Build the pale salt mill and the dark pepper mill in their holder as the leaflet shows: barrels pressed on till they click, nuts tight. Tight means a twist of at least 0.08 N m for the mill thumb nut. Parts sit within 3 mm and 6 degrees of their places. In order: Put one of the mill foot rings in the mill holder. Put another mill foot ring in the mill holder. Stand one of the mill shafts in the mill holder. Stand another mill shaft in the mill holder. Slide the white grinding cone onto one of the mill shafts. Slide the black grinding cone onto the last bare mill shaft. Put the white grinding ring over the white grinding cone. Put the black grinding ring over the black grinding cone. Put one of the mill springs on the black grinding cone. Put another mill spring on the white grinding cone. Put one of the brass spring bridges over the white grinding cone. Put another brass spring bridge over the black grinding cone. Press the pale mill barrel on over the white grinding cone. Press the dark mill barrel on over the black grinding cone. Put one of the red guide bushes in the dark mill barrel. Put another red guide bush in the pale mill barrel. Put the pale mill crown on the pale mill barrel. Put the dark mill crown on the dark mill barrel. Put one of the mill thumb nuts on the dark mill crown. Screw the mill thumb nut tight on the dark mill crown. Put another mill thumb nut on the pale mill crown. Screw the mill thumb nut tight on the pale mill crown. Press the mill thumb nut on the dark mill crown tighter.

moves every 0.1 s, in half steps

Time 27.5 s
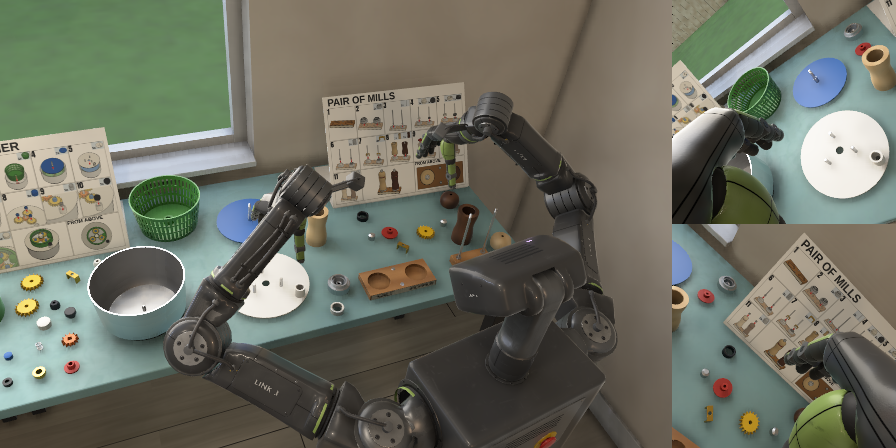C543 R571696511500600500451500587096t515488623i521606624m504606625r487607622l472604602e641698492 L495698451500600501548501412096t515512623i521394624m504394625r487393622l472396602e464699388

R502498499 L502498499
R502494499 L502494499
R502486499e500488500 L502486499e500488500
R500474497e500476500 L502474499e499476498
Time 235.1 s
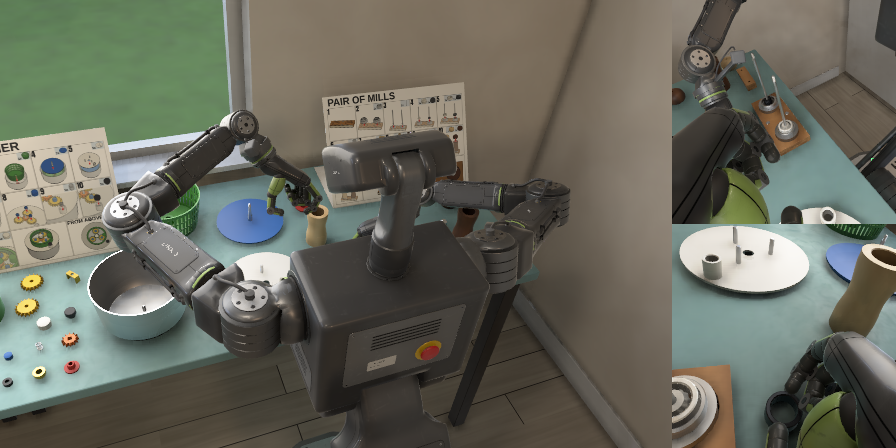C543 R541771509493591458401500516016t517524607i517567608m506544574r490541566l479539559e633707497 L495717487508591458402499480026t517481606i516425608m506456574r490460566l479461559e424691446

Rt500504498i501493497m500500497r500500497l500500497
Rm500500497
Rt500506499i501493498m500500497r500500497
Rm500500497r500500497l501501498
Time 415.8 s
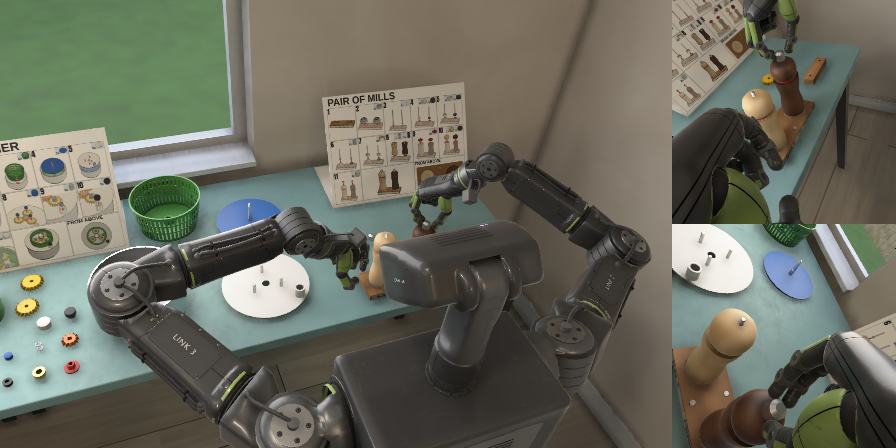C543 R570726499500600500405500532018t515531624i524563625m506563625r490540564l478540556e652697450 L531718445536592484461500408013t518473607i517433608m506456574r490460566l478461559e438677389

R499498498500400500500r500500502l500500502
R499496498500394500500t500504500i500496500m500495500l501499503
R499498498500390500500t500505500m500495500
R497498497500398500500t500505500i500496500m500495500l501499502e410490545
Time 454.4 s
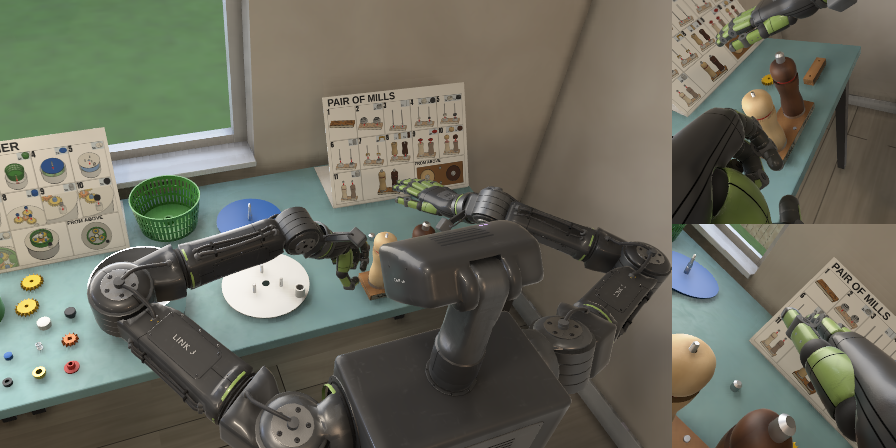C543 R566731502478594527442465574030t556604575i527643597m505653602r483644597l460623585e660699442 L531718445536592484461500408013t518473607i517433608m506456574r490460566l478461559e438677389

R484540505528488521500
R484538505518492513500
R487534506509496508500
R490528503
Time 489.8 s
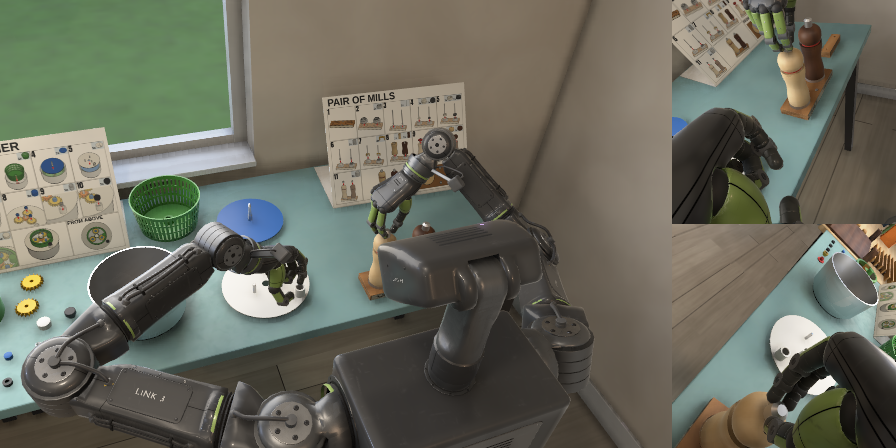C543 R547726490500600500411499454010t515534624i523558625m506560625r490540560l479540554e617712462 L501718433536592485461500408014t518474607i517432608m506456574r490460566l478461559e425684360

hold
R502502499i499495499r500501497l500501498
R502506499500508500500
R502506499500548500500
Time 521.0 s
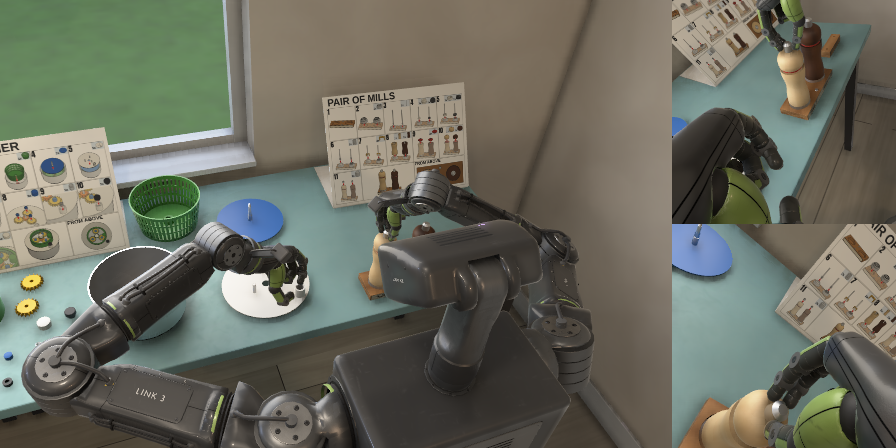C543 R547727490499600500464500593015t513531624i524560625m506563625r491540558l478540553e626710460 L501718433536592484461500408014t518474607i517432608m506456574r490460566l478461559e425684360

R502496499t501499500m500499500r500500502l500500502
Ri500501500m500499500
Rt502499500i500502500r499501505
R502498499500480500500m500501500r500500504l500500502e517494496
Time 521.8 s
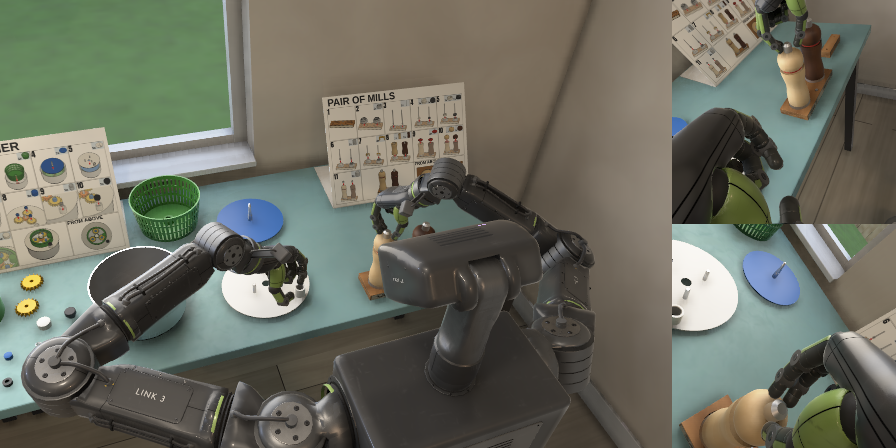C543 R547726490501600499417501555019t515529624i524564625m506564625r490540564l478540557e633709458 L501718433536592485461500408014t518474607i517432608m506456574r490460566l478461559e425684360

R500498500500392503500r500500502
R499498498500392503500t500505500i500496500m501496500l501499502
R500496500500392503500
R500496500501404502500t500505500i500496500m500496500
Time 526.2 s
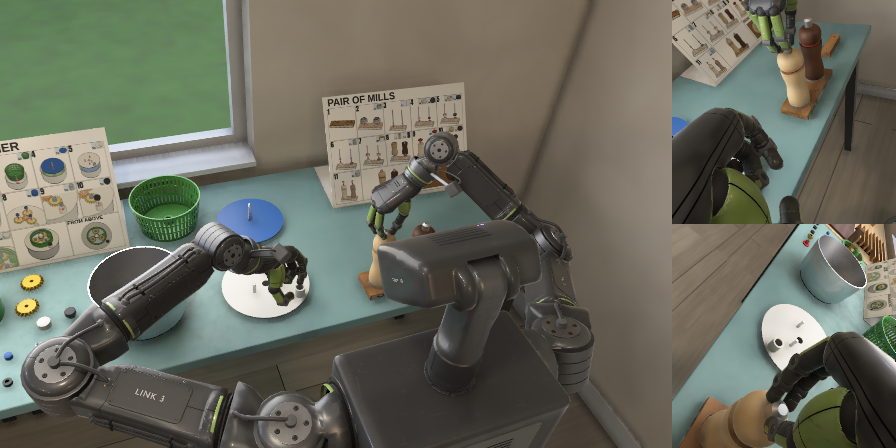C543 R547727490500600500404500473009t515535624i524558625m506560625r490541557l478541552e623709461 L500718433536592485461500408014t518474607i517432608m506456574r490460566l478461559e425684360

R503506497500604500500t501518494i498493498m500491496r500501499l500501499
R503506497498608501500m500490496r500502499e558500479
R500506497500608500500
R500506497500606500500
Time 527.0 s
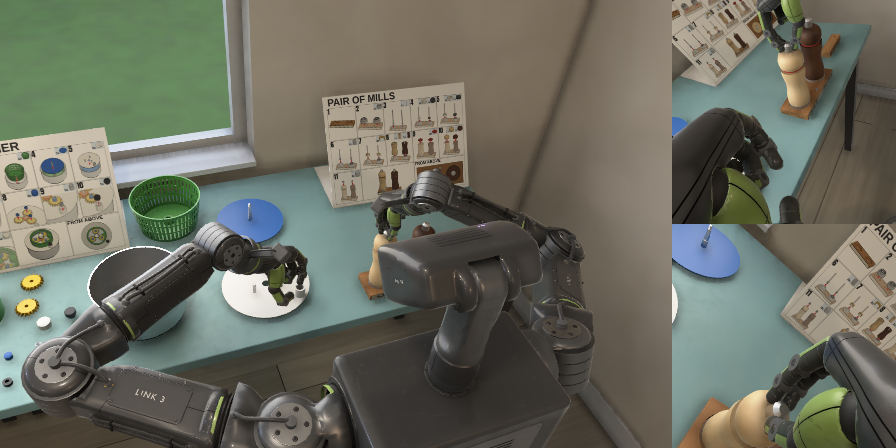C543 R547727490499600500463500593010t515534624i524558625m506560625r490543556l478542551e628709460 L500718433536592485461500408014t518474607i517432608m506456574r490460566l478461559e425684360

R502500499t500498500i500503500m500502500
R503496497t500497500i500505500m500504500
R503494497500470500500
R503494497500424500500t500498500i500502500
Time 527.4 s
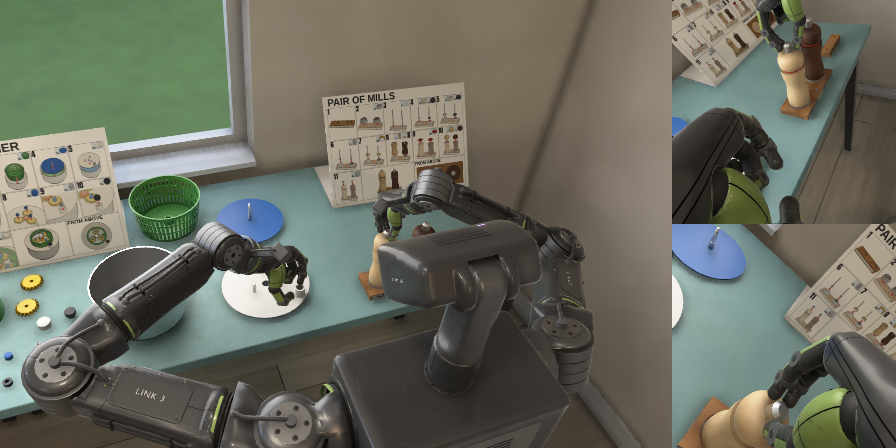C543 R547727490500600499450500586017t514531624i524562625m506564625r490543556l478542551e629708460 L500718433536592485461500408014t518474607i517432608m506456574r490460566l478461559e425684360

R504496499500398500500i500501500r500499502l500499501
R503496500500392500500i500501500r500498506l500499503
R503496500500394500500r500499505
R500496500500394503500r500499503l501498506
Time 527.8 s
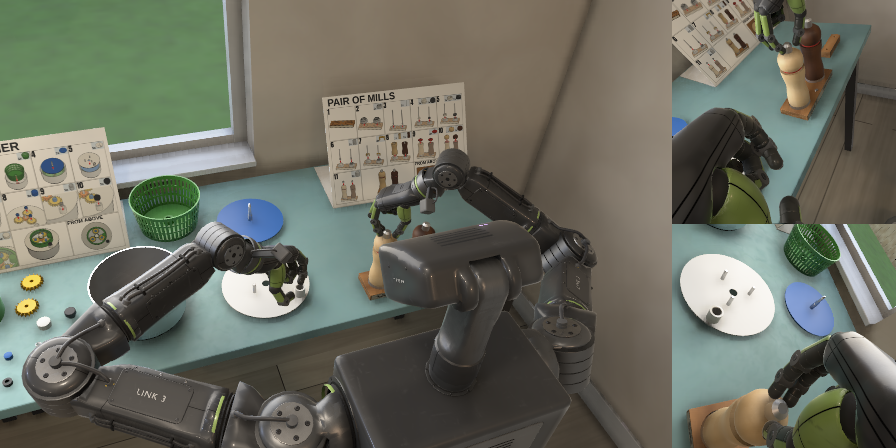C543 R547726490501600500403501525018t514531624i524563625m506564625r490541561l478541554e634709458 L501718433536592485461500408014t518474607i517432608m506456574r490460566l478461559e425684360

R500496500500392503500t501505500i500496500m500495500r500499506l501498506
R500498500501390502500r500499505
R502498499501410502500
R500498497500452500500t500499500i500496500m501500500
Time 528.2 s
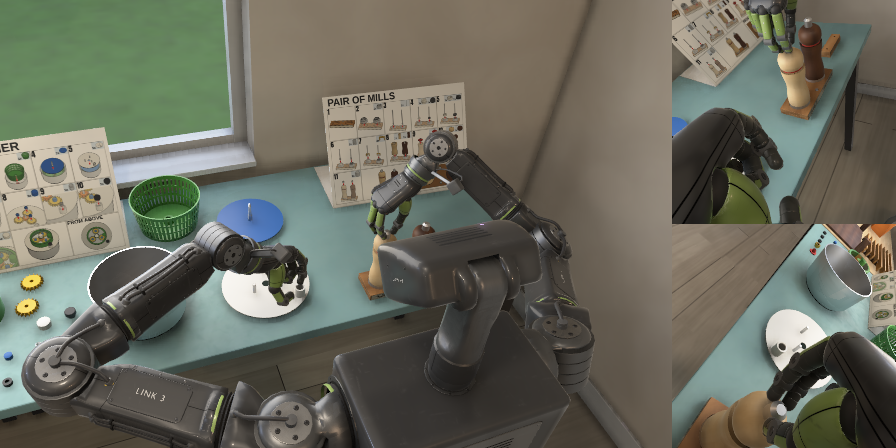C543 R547726490499600500410499456012t515533625i524560625m506561626r490540566l479539560e622708462 L500718433536592484461500408014t518474607i517432608m506456574r490460566l478461559e425684360

Rt500504499i500499500m500498499
Rt501512497i499496499m500495498r500500498l500501498
R504500499t501518494i498495498m499492497r500500497l501500497
R502506499500500500500t501514496i499495498m500494498
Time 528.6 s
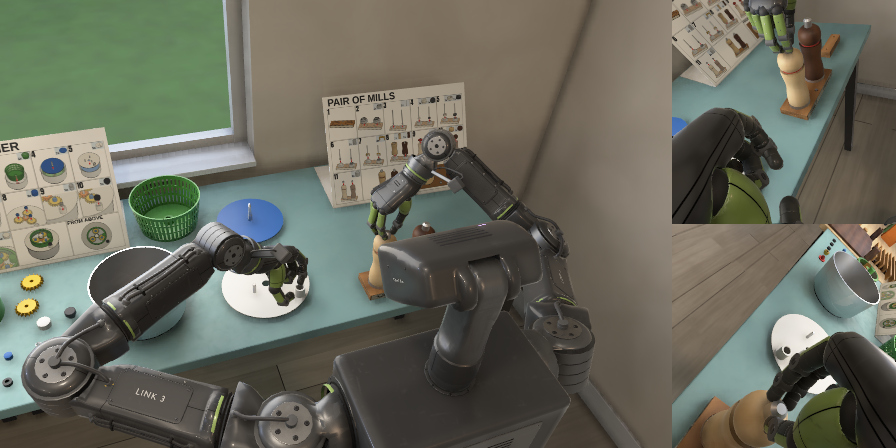C543 R547726490500600500411500454010t515535624i524560625m506560625r490540564l479539557e621707462 L501718433536592485461500408014t518474607i517432608m506456574r490460566l478461559e425684360

R500508500500520500500i499493497m500492497r500500497l501501497
R502506499500566500500t501513496r500500497l501500497
R503506497500598500500t502516495i498492498m499491497
R503504497500608500500t503518494r500500497l500500498
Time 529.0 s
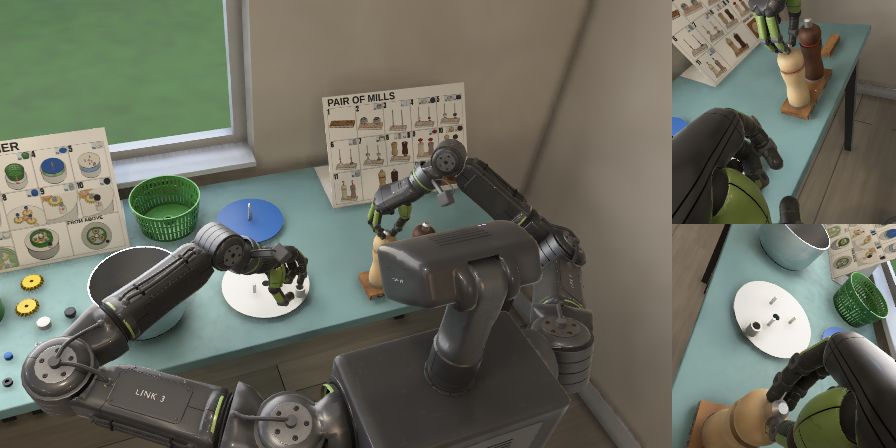C543 R547727490500600500400500504009t514536624i524559625m506560625r491540560l480539554e629709459 L501718433536592485461500408014t518474607i517432608m506456574r490460566l478461559e425684360

R500504497500608500500t503518493i498492498m499491496l500500498
R500504497501608502500m500491496r500501497
R499506498501608502500l500501498
R499506498500610500500
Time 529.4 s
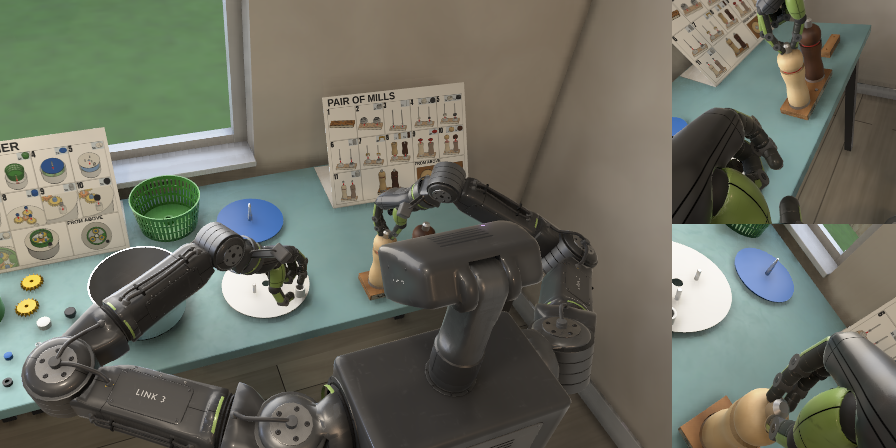C543 R547727490499600499433500574008t514536624i524559625m506559625r491541557l479540552e634709458 L501718433536592485461500408014t518474607i517432608m506456574r490460566l478461559e425684360

R500504497500600500500t502511497i499494498m500494498
R500502497502560499500t501503500i500499500m500499500r500500501l500499501
R500498497t500498500i500502500m500502500l500499501
R502496499t500497500i500504500m500504500
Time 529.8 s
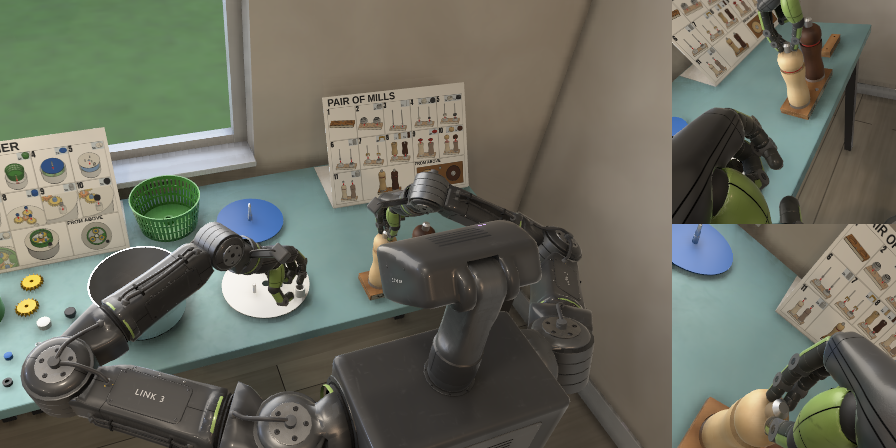C543 R547727490500600500464500593011t514534624i524560626m506561626r491541558l479539553e627709460 L500718433536592484461500408014t518474607i517432608m506456574r490460566l478461559e425684360

R503494497t500497500i500504500m500504500
Rt500498500
R502494499t501498500m500501500r500499502l501500502
Rl500500502
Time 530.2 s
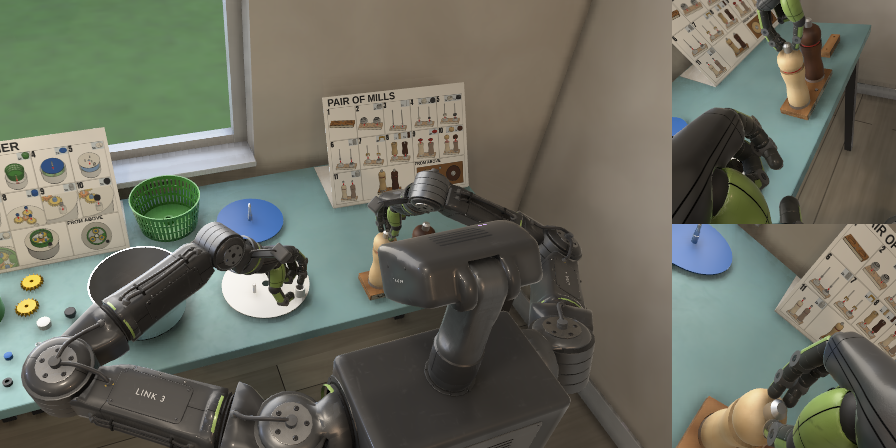C543 R547727490500600500464500593017t514531624i524563626m506564626r491540559l479539554e627708460 L501718433536592485461500408014t518474607i517432608m506456574r490460566l478461559e425684360

Rt501498500l500500504
R500498497500486500500r499501504
R500498497500444500500r499500504l500500503
R504498499498408501500r500500504
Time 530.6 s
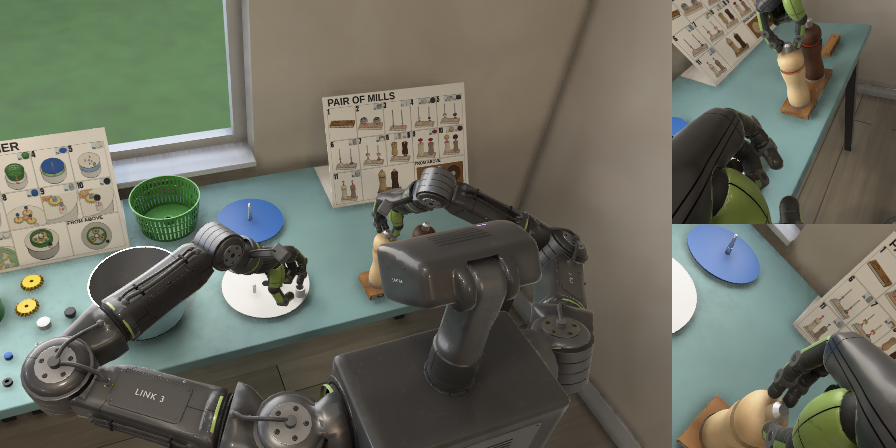C543 R547727490500600500440501580019t515530624i524563626m506564625r490540563l478539557e630708459 L500718433536592485461500408014t518474607i517432608m506456574r490460566l478461559e425684360

R504498499498394501500r500500502l500500502
R503496500501392502500r500500502
R501496502501392502500
R500498500500392503500t500505500i500494500m501495500l501500501
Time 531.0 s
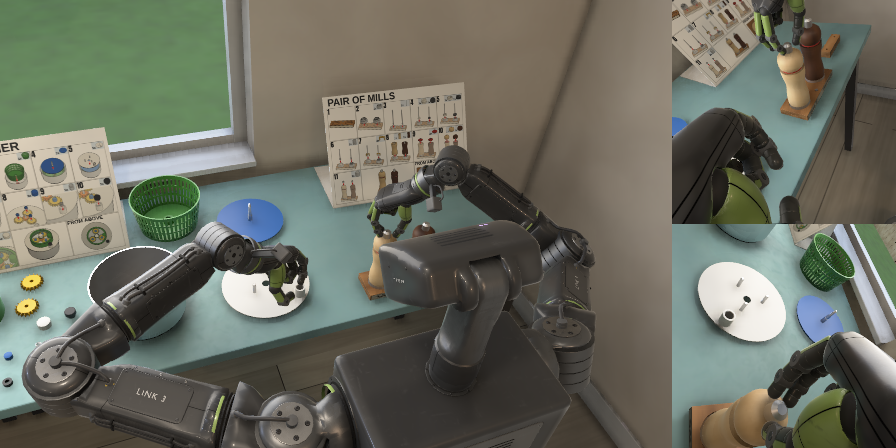C543 R547726490500600500401500512019t515530624i524563626m506564625r490540566l478539559e633709458 L501718433536592485461500408014t518474607i517432608m506456574r490460566l478461559e425684360

R500498500498392501500
R502498499500396500500i500494500m500495500
R500496497501434502500t500501500m500499500
R500498497501476502500t501507498i499496498m499496498r500500499l500500499
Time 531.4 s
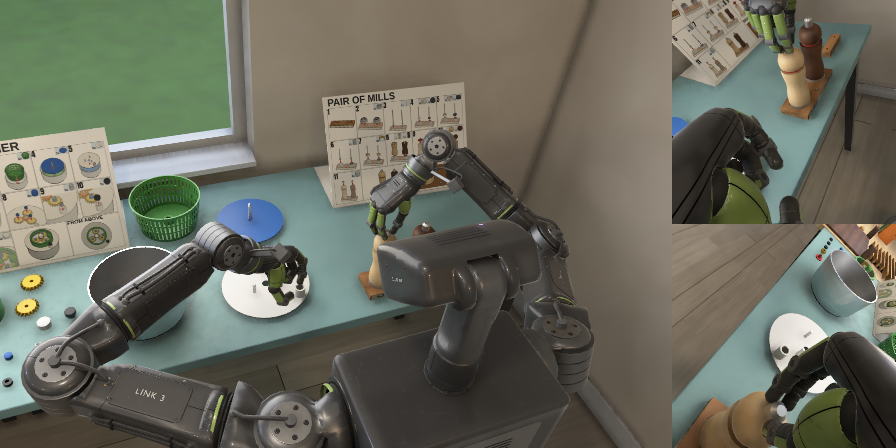C543 R547726490499600499411499455012t515532625i524558626m506560626r490540566l479539559e621708462 L500718433536592484461500408014t518474607i517432608m506456574r490460566l478461559e425684360

Rt501515495i498494497m500493496r500500497l500500497
Rt502520493i498492497m499491496
R502502499r500500497
R502506499500508500500i498491497r500500497l501501498
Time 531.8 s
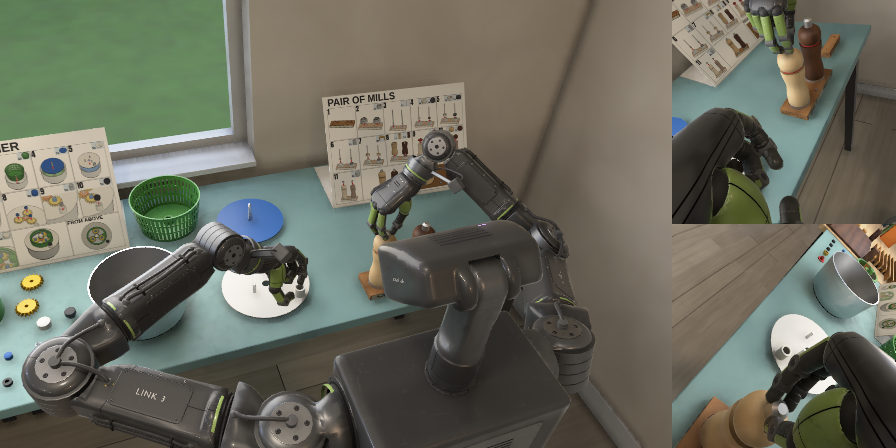C543 R547727490499600500411499455008t516535624i524558625m505559625r490540563l479539557e621708462 L501718433536592485461500408014t518474607i517432608m506456574r490460566l478461559e425684360

R502506499500546500500t501517494m500491496l501501498
R502504499499588498500t501516494r500500497l501501498
R503504497500608500500r500500497l500500498
R502506496500610500500
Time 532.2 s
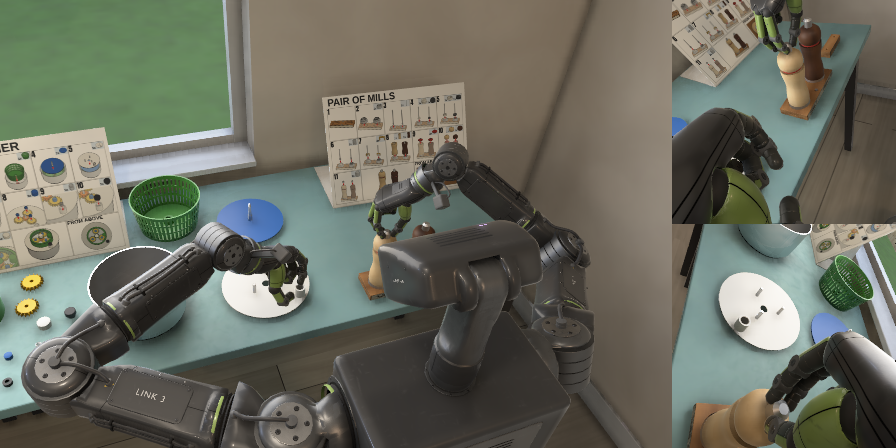C543 R547727490500600500401500517008t515535624i524557625m506559625r490540559l479540554e631710459 L501718433536592485461500408014t518474607i517432608m506456574r490460566l478461559e425684360

R500506497500608500500r500501497l500500498
R499506498500608500500
R499506498500608500500
R500506497500608500500t502514495i499493498m500492497r500501499l500501499
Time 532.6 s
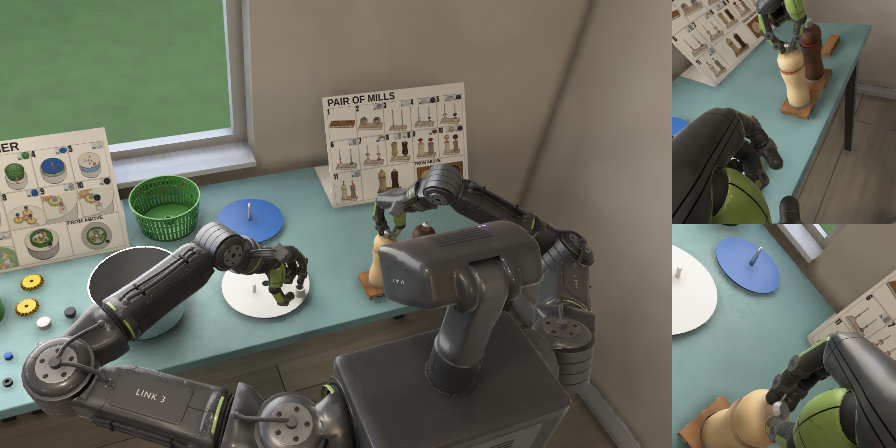C543 R547727490499600499443500582008t514535624i524557625m506559625r490541557l479540552e633709458 L501718433536592485461500408014t518474607i517432608m506456574r490460566l478461559e425684360

R500504497503576500500t501506498i499497499m500497499
R500500497502532499500t500499500i500501500m500501500r500500501l500500501
R503498497t500497500i500503500m500503500r500499501l500499501
R503496497500498500500t500497500i500504500m500504500
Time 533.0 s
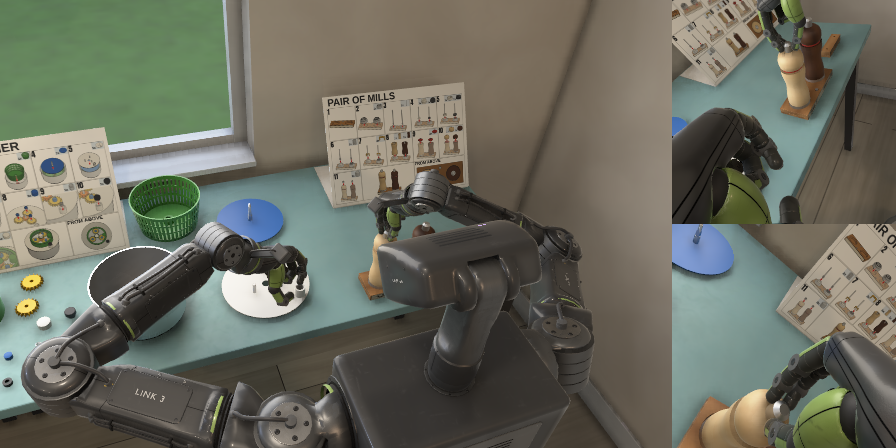C543 R547727490499600500464500593013t514532624i524559625m506562625r491540558l478540553e627709460 L500718433536592484461500408014t518474607i517432608m506456574r490460566l478461559e425684360

R502494499500464500500
R502494499500420500500t500499500m500501500
R504496499500396500500t501500500i500503500r500500502l500500502
R504496499500392503500t501499500
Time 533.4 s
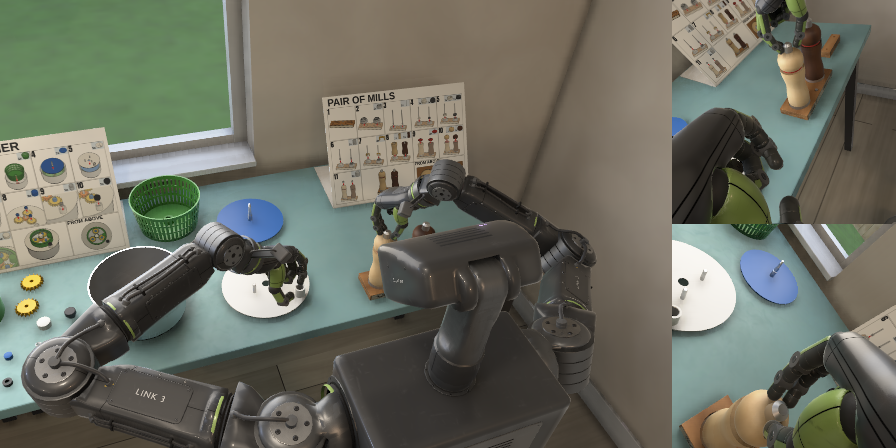C543 R547727490501600499418501557017t514531624i524562625m506563625r491540559l478540554e634709458 L501718433536592485461500408014t518474607i517432608m506456574r490460566l478461559e425684360

R503496500500392503500r500501505l501499505
R500496500501392502500t500500501i500499500m500499500r500500507
R498496501501392502500t500503501i500496500m500495500l501499505
R500498500500392500500
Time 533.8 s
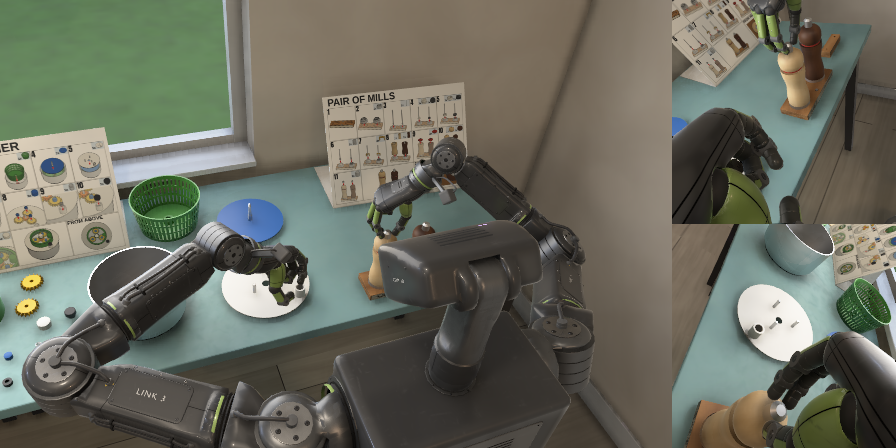C543 R547726490500600500402500480015t515531625i524561625m506561625r491540566l479539559e629709460 L501718433536592485461500408014t518474607i517432608m506456574r490460566l478461559e425684360

R500498497500418500500t500505500i500495500m500495500
R500498497500462500500t500501500i500495500m501500500
Rt500503499i499500500m500499500
Rt501510497i499497499m500496498r499500499l500500499
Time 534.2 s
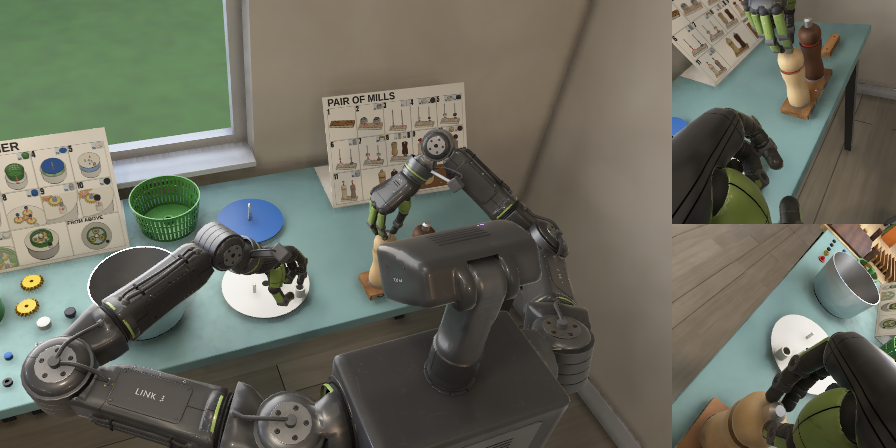C543 R547726490500600500411500454013t515532625i524559626m506560626r491540566l479539560e621707462 L501718433536592485461500408014t518474607i517432608m506456574r490460566l478461559e425684360

Rt502517495i498495498m499493497r500500497l500500497
Rt502515496m500493497l501500497
Ri499493497m500493497r500500497
Rt501513496r500500497l501501497
hold
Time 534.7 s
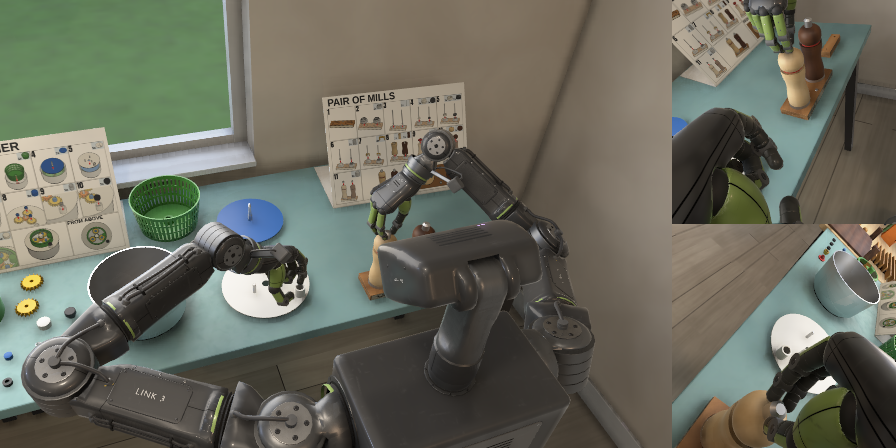C543 R547726490500600500411500455010t515534625i524559625m506559625r490540562l479539556e621707462 L501718433536592485461500408014t518474607i517432608m506456574r490460566l478461559e425684360

R502500499r500500497
R502504499r500500497l500500498
R502506499500528500500
R503506497500574500500t501514495r500501497l500500498
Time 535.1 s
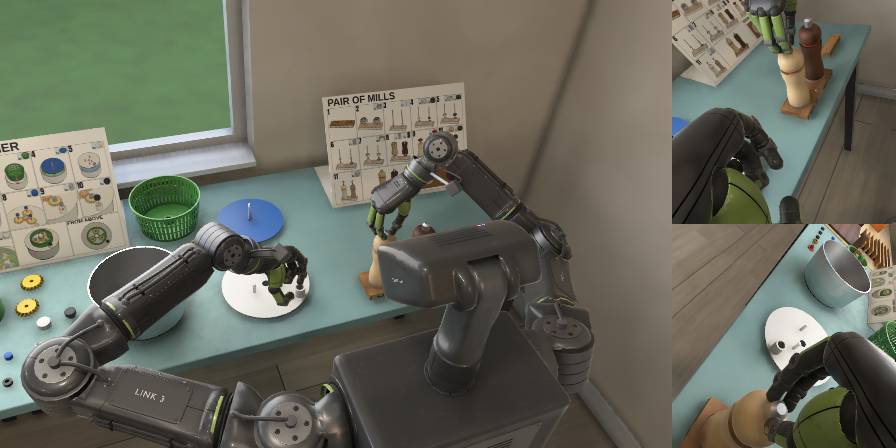C543 R547727490500600500405500469010t515534625i524559625m506559625r491540559l479540553e623708462 L500718433536592485461500408014t518474607i517432608m506456574r490460566l478461559e425684360

R503506497500602500500t502516495i498492498m499492497l500501498
R503506497501608502500t502518494m499491496
R500508497500608500500t503519493i498491497r499501499
R500508497500608500500l500501499
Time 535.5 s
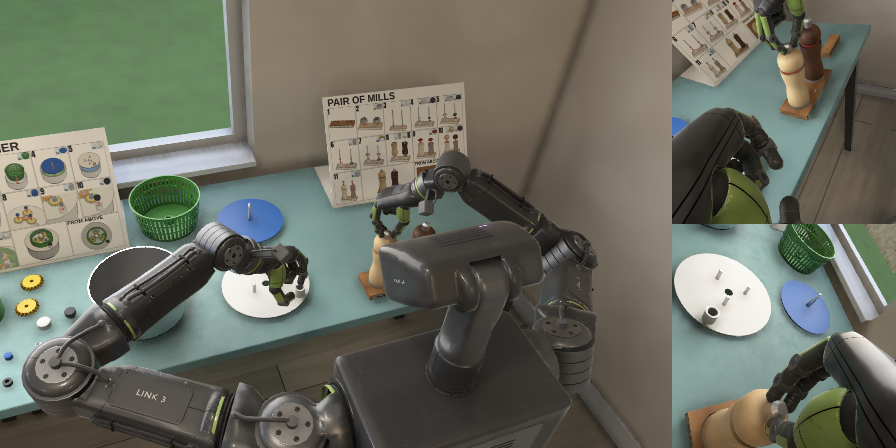C543 R547727490500600500411500546009t513535624i524558625m505559625r490541557l479541552e634709458 L501718433536592485461500408014t518474607i517432608m506456574r490460566l478461559e425684360

R499506498500608500500r499501499e485508504
R499506498500610500500
R500504497501592502500t503510497i499496499m500494498
R502500499501550502500t501500500i500499500m500499500
